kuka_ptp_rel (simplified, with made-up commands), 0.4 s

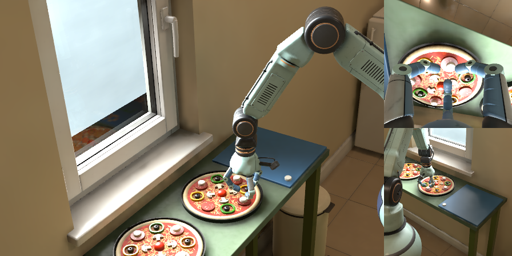R joints -16 39 105 -5 30 -50, 458 138 53, 1 0 -100, 34 94 0, 31, tips 0 -25 133, 21 11 132, -20 11 132. Torso joints 285. Base. Camera -81 1436 1097, 42 -76 -50, -89 -46 -5

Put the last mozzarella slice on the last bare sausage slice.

PTP_REL {A1 7.36, A2 -4.21, A3 9.98, A4 1.23, A5 -6.05, A6 -8.21}
GRIP(38.0)
SET_thumb({thumb_x 0.0, thumb_y 0.9, thumb_z -0.7})
